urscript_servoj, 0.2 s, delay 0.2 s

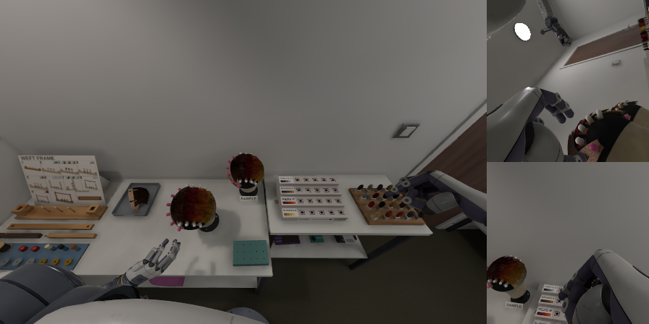R joints 76 102 -80 131 105 -23 24, 439 -283 522, 18 62 -76, 96 5 27, 0, tips 21 44 81, 18 48 125, 6 44 75, -10 40 66, -22 39 59. L joints -27 64 -48 89 -145 -85 114, 277 324 239, 99 -13 1, 11 83 -55, 52, tips 15 -13 124, 24 -80 125, 6 -80 125, -10 -41 65, -21 -39 59. Torso joints 891. Base. Head 13 44. Camera 128 20 857, 70 17 -70, 23 -97 0
servoj([1.3281, 1.7854, -1.3907, 2.2939, 1.8401, -0.4025, 0.4256]) # right
rq_move(255) # right
set_thumb([0.021, 0.044, 0.081]) # right
set_index([0.018, 0.048, 0.125]) # right
set_middle([0.006, 0.044, 0.075]) # right
set_ring([-0.010, 0.040, 0.066]) # right
set_little([-0.022, 0.039, 0.059]) # right
servoj([-0.4662, 1.1227, -0.8453, 1.5556, -2.5297, -1.4766, 1.9919]) # left
rq_move(116) # left
set_thumb([0.015, -0.013, 0.124]) # left
set_index([0.024, -0.080, 0.125]) # left
set_middle([0.006, -0.080, 0.125]) # left
set_ring([-0.010, -0.041, 0.065]) # left
set_little([-0.021, -0.039, 0.059]) # left
set_torso([0.891])
set_base([0.000, 0.000, 0.0000])
set_head([0.2335, 0.7693])

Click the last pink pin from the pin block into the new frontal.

servoj([1.3275, 1.7852, -1.3893, 2.2953, 1.8361, -0.4029, 0.4301]) # right
set_index([0.017, 0.048, 0.125]) # right
set_middle([0.006, 0.043, 0.075]) # right
servoj([-0.5716, 1.2100, -0.8511, 1.7438, -2.4985, -1.4620, 1.8508]) # left
set_index([0.024, -0.080, 0.126]) # left
set_ring([-0.010, -0.040, 0.065]) # left
set_base([0.000, 0.000, -0.0007])
